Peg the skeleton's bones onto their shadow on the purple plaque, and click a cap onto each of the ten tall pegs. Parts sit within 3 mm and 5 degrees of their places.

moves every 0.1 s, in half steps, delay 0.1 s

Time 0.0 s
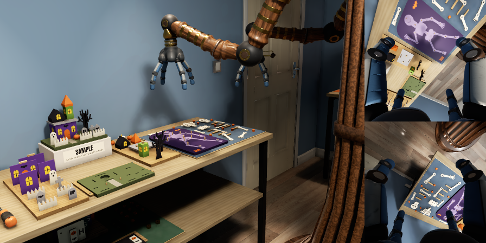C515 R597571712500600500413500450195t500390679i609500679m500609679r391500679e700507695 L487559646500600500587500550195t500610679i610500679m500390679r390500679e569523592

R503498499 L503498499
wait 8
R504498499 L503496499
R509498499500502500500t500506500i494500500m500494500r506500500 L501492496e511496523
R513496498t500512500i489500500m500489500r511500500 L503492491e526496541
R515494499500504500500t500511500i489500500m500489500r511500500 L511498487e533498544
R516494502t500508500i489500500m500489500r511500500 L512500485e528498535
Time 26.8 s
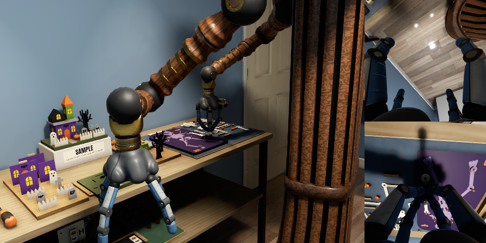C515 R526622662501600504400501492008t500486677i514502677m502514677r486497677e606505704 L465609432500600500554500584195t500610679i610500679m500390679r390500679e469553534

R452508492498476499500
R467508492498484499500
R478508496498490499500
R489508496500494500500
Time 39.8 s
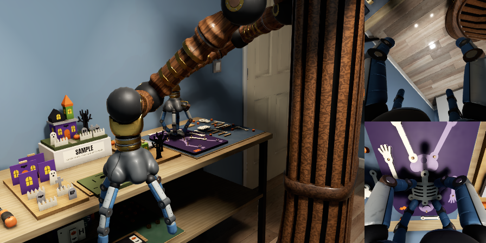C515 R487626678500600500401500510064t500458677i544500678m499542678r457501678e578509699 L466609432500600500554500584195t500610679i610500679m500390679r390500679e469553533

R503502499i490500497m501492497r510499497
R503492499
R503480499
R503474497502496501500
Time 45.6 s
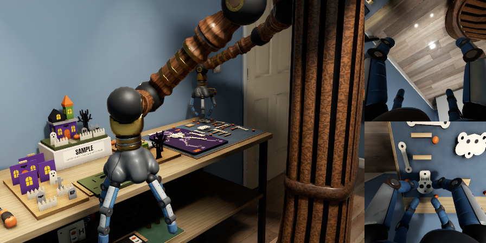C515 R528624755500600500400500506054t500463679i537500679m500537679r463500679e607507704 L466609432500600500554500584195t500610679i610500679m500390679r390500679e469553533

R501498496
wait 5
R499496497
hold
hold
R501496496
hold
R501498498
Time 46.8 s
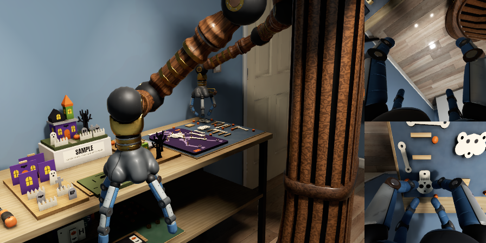C515 R528624755500600500400500506054t500463679i537500679m500537679r463500679e607507704 L466609432500600500554500584195t500610679i610500679m500390679r390500679e469553533

R501510498
R501524496500498500500
R501528496
R501524498
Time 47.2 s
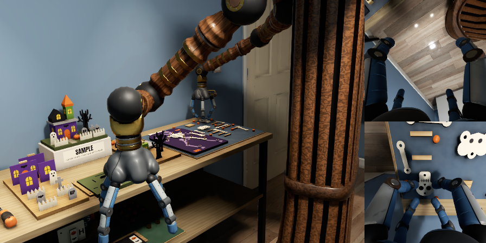C515 R528629755500600500400500505054t500463679i537500679m500537679r463500679e606510703 L466609432500600500554500584195t500610679i610500679m500390679r390500679e469553533

R503516499
R503508499
hold
hold
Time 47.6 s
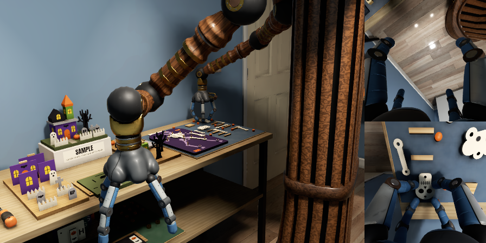C515 R528632755500600500400500505054t500463679i537500679m500537679r463500679e605513702 L466609432500600500554500584195t500610679i610500679m500390679r390500679e469553533

Rt500503500i498500500m500497500r503500500
Rt500509500i492500500m500491500r508500500
Rt500502499i498500499m500497499r502500499
Rt500505498i493500497m500493497r507500497
Rt500506498i491500497m500490496r509500497
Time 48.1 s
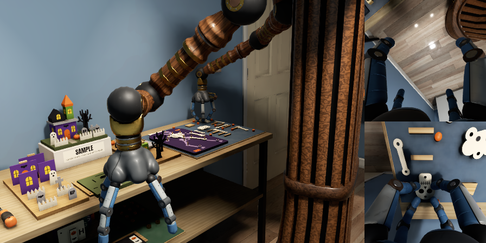C515 R528632755500600500400500505043t500469678i532500678m500531678r468500678e605512702 L466609432500600500554500584195t500610679i610500679m500390679r390500679e469553533

Rt500507498i490500497m500490497r510500497
Rt500505498i490500497m500491497r509500497
Rt500506498i489500496m500490496r510500496
Rt500506497r511501495
R501496496
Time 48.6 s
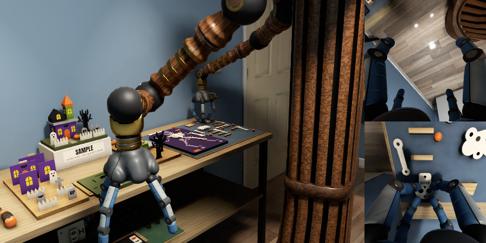C515 R528631755500600500400500505037t500472678i530500678m500529678r470499678e605512702 L466609432500600500554500584195t500610679i610500679m500390679r390500679e469553533

R501486496e495488502
R498470495i489500495
R488456485
R476456466
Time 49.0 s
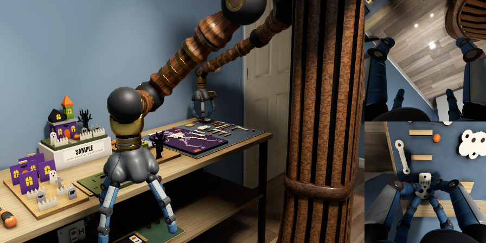C515 R527626754500600500400500505037t500472678i530500678m500529678r470500678e606508704 L466609432500600500554500584195t500610679i610500679m500390679r390500679e469553533

R451462440e482476504
R429474418e463480502
R418486403e452490498
R416494400e443500495
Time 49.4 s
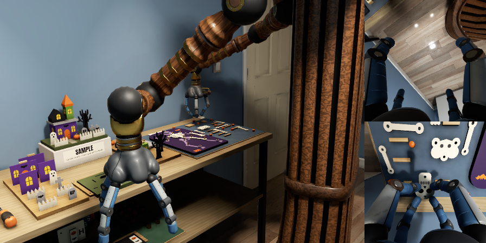C515 R513621738500600500400500505037t500472678i530500678m500529678r470500678e601503704 L466609432500600500554500584195t500610679i610500679m500390679r390500679e469553533

R417498399e438504491
R417498399e430508488
R417500399499498502500e429510485
R419500399e426512482
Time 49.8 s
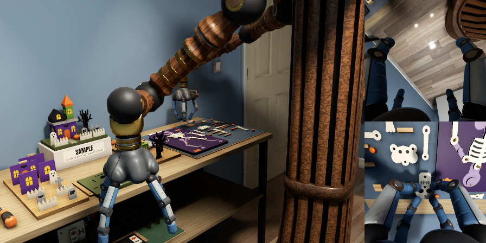C515 R495621716500600500400500505037t500472678i530500678m500529678r470500678e588504702 L466609432500600500554500584195t500610679i610500679m500390679r390500679e469553534

R423502405e425512478
R432504417e426514476
R445504434
R459504449
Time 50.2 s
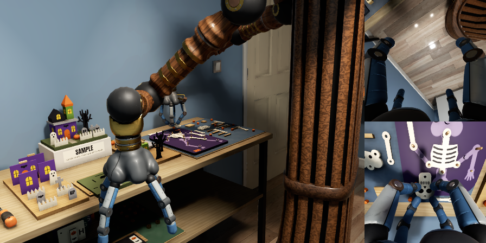C515 R479622698500600500400500505037t500472678i530500678m500529678r470500678e574506698 L466609432500600500554500584195t500610679i610500679m500390679r390500679e469553533

R471504462
R482506472
R489504483
R494504492
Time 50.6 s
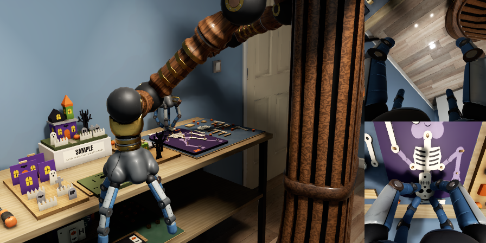C515 R474624692500600500400500505037t500472678i530500678m500529678r470500678e569508696 L466609432500600500554500584195t500610679i610500679m500390679r390500679e469553533

hold
hold
hold
hold
hold
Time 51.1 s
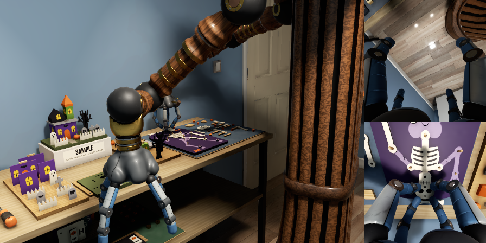C515 R474624692499600500400499505037t500472678i530500678m500529678r470500678e569508696 L466609432500600500554500584195t500610679i610500679m500390679r390500679e469553533

hold
hold
hold
R502498501
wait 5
R503498499
hold
hold
R503506499
R501514498e490510492
R501518498e488510492
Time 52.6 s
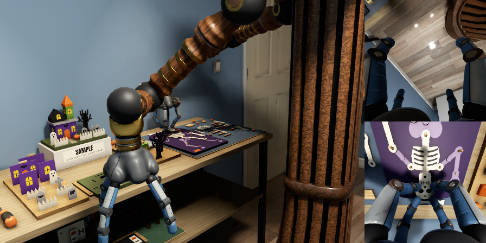C515 R474625692499600500400499505037t500472678i530500678m500529678r470500678e568509695 L466609432500600500554500584195t500610679i610500679m500390679r390500679e469553533

R502516501e490512492
R503512499e494512494
R501508498e494510494
Re494508494
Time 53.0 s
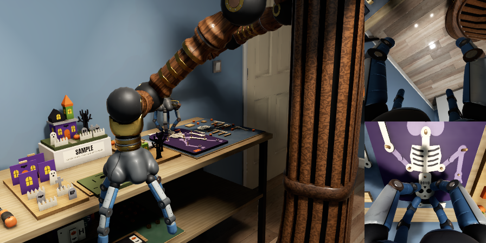C515 R474629692500600500400500505037t500472678i530500678m500529678r470500678e568511694 L466609432500600500554500584195t500610679i610500679m500390679r390500679e469553533

hold
R503498499
hold
hold
Rt500502499i494500497m500494497r506500497
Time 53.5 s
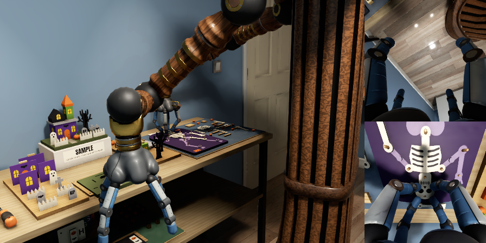C515 R474629692500600500400500505037t500472678i530500678m500529678r470500678e568511694 L466609432500600500554500584195t500610679i610500679m500390679r390500679e469553533

Rt500495500i501500499m500503499r498500499
Rt500491501i507500501m500508501r493500501
Rt500491501i508501501m500510501r492501501
hold
Ri503500500m500503500
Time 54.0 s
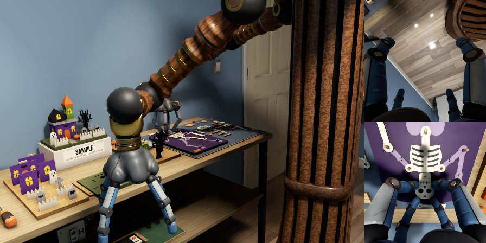C515 R474629692500600500400500505054t500463679i536500679m500536679r464500679e568511694 L466609432500600500554500584195t500610679i610500679m500390679r390500679e469553533

hold
R503496499t500502500i497500500m500498500r502500500
R503482499t500508500i491500500m500492500r508500500
R508468503499498502500t500511500i488500500m500489500r512500500
R532466522t500508500i492500500m500492500r508500500e528478518
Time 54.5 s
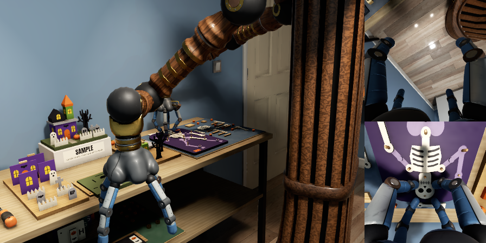C515 R474627692499600500400499504047t500467679i533500679m500534679r466500679e569509695 L466609432500600500554500584195t500610679i610500679m500390679r390500679e469553533

R561472543500498500500t500503499i494500498m500495498r505500498e553478525
R585478560500496500500t500501500i498500500m500498500r502500500e570478529
R597486566498494499500i498500500m500499500r501500500e582482527
R602492572t500504499i495500498m500495498r505500498e586492522
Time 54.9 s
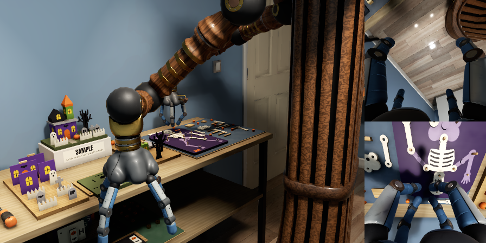C515 R488621702499600500400499502035t500473678i526500679m500527678r473500678e585503702 L466609432500600500554500584195t500610679i610500679m500390679r390500679e469553533

R602498570501496498500t500501500i498500500m500499500r501500500e581494516
R602500570501494498500i498500500m500499500r501500500e576494512
R601498569501494498500t500503499i495500498m500496499r504500499e573492509
R602498572501496498500t500499500i501500500m500501500r499500500e575492505
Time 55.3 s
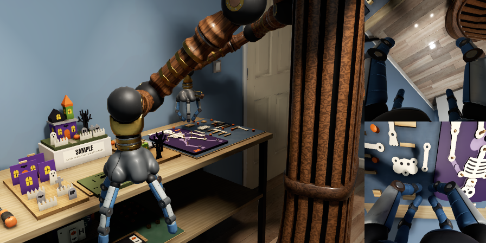C515 R513621720499600500400499497030t500475678i522500678m500525678r476500678e605501705 L466609432500600500554500584195t500610679i610500679m500390679r390500679e469553533

R602500572500496500500t500502499i497500499m500497499r503500499e571496502
R601502569500494500500t500500501i503500502m500501502r499500502e568496499
R597504568501494498500t500501500i499500500m500499500r501500500e556500497
R589506561501496498500t500504498i494500497m500494497r506500497e546506495
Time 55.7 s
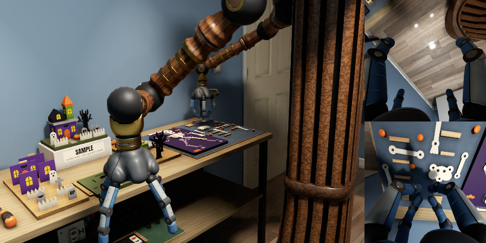C515 R532622734499600500400499493028t500476678i522500678m500524678r476500678e621500705 L466609432500600500554500584195t500610679i610500679m500390679r390500679e469553533

R577508553t500500501i502500501m500501501r499500501e538508494
R562508541500498500500e527508495
R549508530500496500500r496500502e518508496
R535506521t500499500
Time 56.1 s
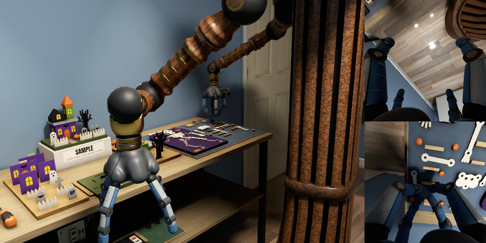C515 R548624745499600499400499491028t500476679i523500679m500524679r476500679e629501703 L466609432500600500554500584195t500610679i610500679m500390679r390500679e469553533

R523506514
R514504509503500499500
R508504503
hold
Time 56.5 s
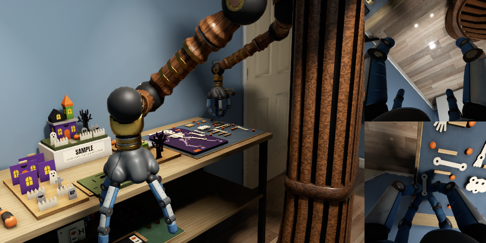C515 R553626748500600500400500490029t500476679i524500679m500524679r475500679e631502703 L466609432500600500554500584195t500610679i610500679m500390679r390500679e469553534

hold
hold
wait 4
R499496496
hold
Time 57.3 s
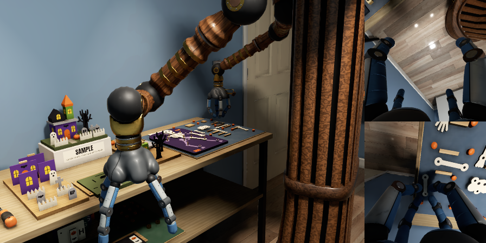C515 R553626748500600500400500490029t500476679i524500679m500525679r475500679e631502703 L466609432500600500554500584195t500610679i610500679m500390679r390500679e469553534

hold
hold
R501512496
R501526496
R501530496
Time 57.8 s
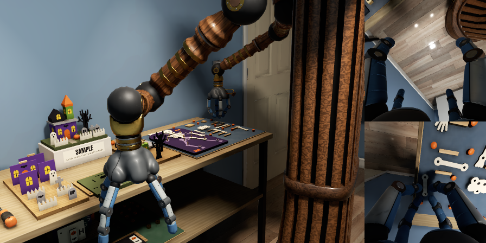C515 R553628748500600500400500490029t500476679i524500679m500525679r475500679e630504703 L466609432500600500554500584195t500610679i610500679m500390679r390500679e469553534

R501526498
R501518498
R501510496
hold
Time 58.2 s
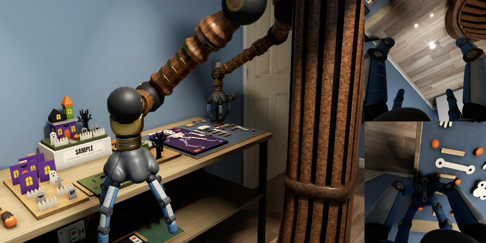C515 R553634748500600500400500490029t500476679i524500679m500525679r475500679e629508702 L466609432500600500554500584195t500610679i610500679m500390679r390500679e469553534

hold
hold
Rt500505500i494500500m500494500r505500500
Rt500511500i489500500m500488500r511500500
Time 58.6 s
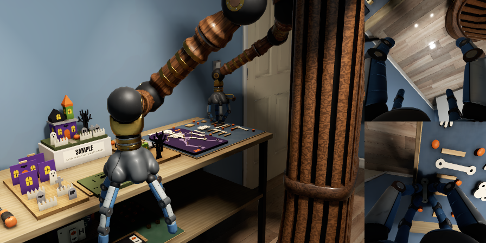C515 R553634748500600500400500490028t500477679i523500679m500524679r476500679e629508702 L466609432500600500554500584195t500610679i610500679m500390679r390500679e469553534

Rt500507500i494500499m500493499r507500500
R501498498t500504498i493500497m500493496r507500497
Rt500507496i489500494m500489494r511500494
Rt500508496i487500494m500487494r513500494
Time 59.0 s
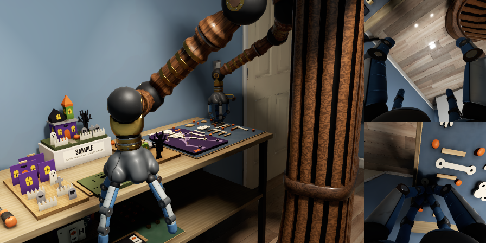C515 R553634748500600500400500490010t500485677i514501677m501515677r484499678e629508702 L466609432500600500554500584195t500610679i610500679m500390679r390500679e469553534

hold
hold
hold
R501486498r509503494e494488504
